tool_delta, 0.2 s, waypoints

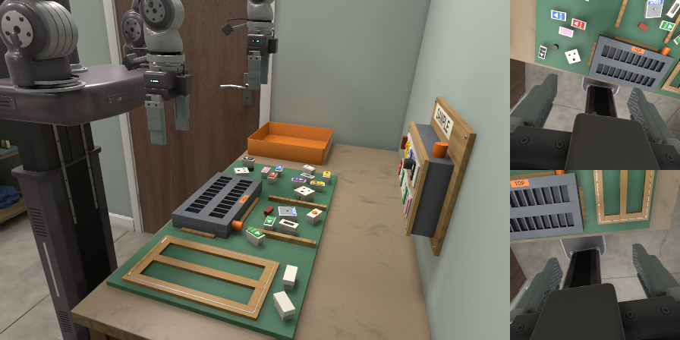R -168 202 657, 0 100 0, -24 0 -97, 94. L 14 139 929, 0 100 0, -24 0 -97, 94. Base. Camera 481, 1 40 92, 100 -3 0

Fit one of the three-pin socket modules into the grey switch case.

R499501500500500500500 L499501499500500500500 B562537455
